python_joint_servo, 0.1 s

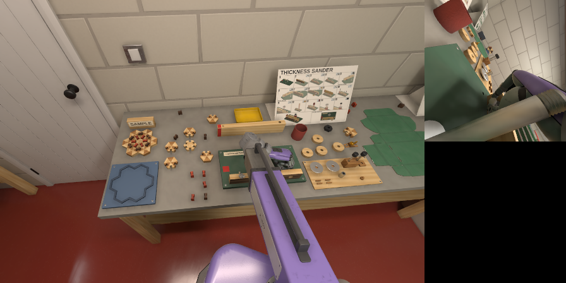R joints -23 71 102 -62 -101 90, 560 20 46, -25 -55 -80, 38 -82 44, 0, tips 15 34 122, 16 62 122, 6 33 76, -8 30 69, -17 31 61. Torso joints 697. Base. Camera 26 196 829, 57 20 -80, 33 -94 0
arm.servo_j([-0.406, 1.232, 0.102, -1.076, -1.769, 1.579])
arm.gripper.move(0.000)
arm.move_thumb(0.015, 0.034, 0.122)
arm.move_index(0.016, 0.062, 0.122)
arm.move_middle(0.006, 0.033, 0.076)
arm.move_ring(-0.008, 0.030, 0.069)
arm.move_little(-0.017, 0.031, 0.061)
torso.move(0.697)
base.move(0.000, 0.000, 0.000)

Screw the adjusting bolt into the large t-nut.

arm.servo_j([-0.393, 1.247, 0.099, -1.038, -1.754, 1.546])
arm.move_thumb(0.015, 0.033, 0.122)
arm.move_index(0.016, 0.063, 0.122)
arm.move_middle(0.006, 0.032, 0.075)
arm.move_ring(-0.008, 0.029, 0.068)
arm.move_little(-0.017, 0.031, 0.060)
